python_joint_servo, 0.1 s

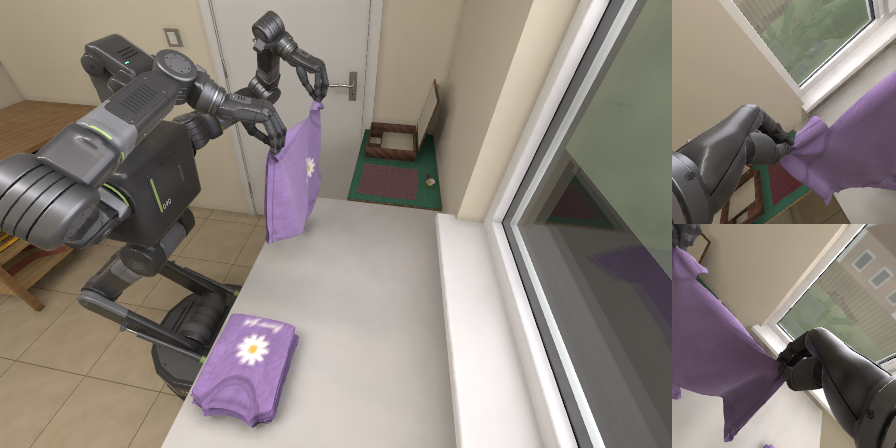R joints 140 33 -84 114 -94 78 -112, 423 -24 427, 29 10 -95, 89 32 31, 0, tips 14 50 120, 23 56 126, 3 55 126, -12 49 122, -27 51 109. L joints 109 61 -48 108 83 -97 33, 456 293 427, 23 -4 -97, -95 18 -24, 0, tips 13 -43 124, 22 -50 126, 5 -52 126, -12 -47 122, -28 -49 109. Torso joints 220. Base. Camera 666 -626 749, -12 74 -66, 99 16 1
right.servo_j([2.445, 0.582, -1.470, 1.990, -1.649, 1.359, -1.957])
right.gripper.move(0.000)
right.move_thumb(0.014, 0.050, 0.120)
right.move_index(0.023, 0.056, 0.126)
right.move_middle(0.003, 0.055, 0.126)
right.move_ring(-0.012, 0.049, 0.122)
right.move_little(-0.027, 0.051, 0.109)
left.servo_j([1.910, 1.071, -0.837, 1.885, 1.441, -1.702, 0.577])
left.gripper.move(0.000)
left.move_thumb(0.013, -0.043, 0.124)
left.move_index(0.022, -0.050, 0.126)
left.move_middle(0.005, -0.052, 0.126)
left.move_ring(-0.012, -0.047, 0.122)
left.move_little(-0.028, -0.049, 0.109)
torso.move(0.220)
base.move(0.000, 0.000, 0.000)

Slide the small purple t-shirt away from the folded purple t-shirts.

right.servo_j([2.445, 0.584, -1.469, 1.991, -1.649, 1.359, -1.957])
right.move_thumb(0.021, 0.080, 0.100)
right.move_index(0.019, 0.031, 0.113)
right.move_middle(0.004, 0.042, 0.119)
left.move_thumb(0.022, -0.086, 0.096)
left.move_index(0.018, -0.024, 0.112)
left.move_middle(0.005, -0.036, 0.118)
base.move(0.000, 0.000, 0.001)
